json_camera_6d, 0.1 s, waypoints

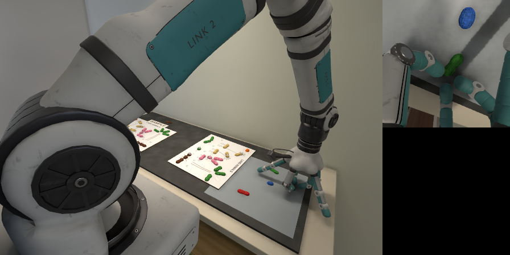R 336 196 633, -3 90 43, 84 -21 51, 20, tips 0 -18 133, 110 -36 131, 11 15 133, -11 15 133, -111 -36 131. Base. Camera 453, 3 -90 -43
{"arm": {"position": [0.336, 0.196, 0.633], "rotation": [-0.547, -0.375, 0.749, 0.837, -0.208, 0.507], "gripper": 0.020, "thumb": [0.000, -0.018, 0.133], "index": [0.110, -0.036, 0.131], "middle": [0.011, 0.015, 0.133], "ring": [-0.011, 0.015, 0.133], "little": [-0.111, -0.036, 0.131]}, "base": [0.000, 0.000, 0.000]}

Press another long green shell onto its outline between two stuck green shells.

{"arm": {"position": [0.337, 0.204, 0.638], "rotation": [-0.554, -0.374, 0.744, 0.832, -0.213, 0.512], "gripper": 0.020, "thumb": [0.000, -0.018, 0.133], "index": [0.114, -0.037, 0.128], "middle": [0.011, 0.016, 0.134], "ring": [-0.011, 0.015, 0.133], "little": [-0.113, -0.037, 0.129]}, "base": [0.000, 0.000, 0.000]}
